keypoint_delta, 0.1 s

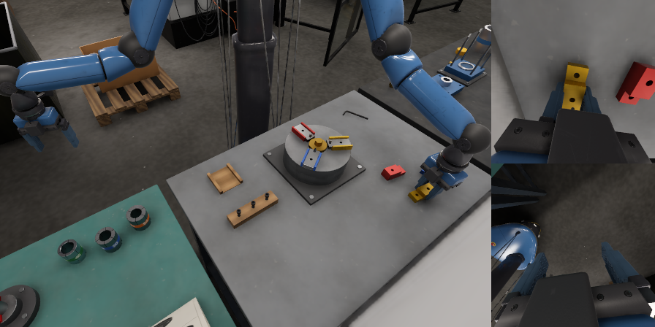R -591 594 586, 0 100 0, -99 0 -17, 94. L 551 692 472, 0 100 0, -38 0 93, 32. Base. Camera 715, -1 76 65, 100 1 0

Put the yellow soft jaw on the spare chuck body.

R500500500 L489468505513501472488501530 B500500500
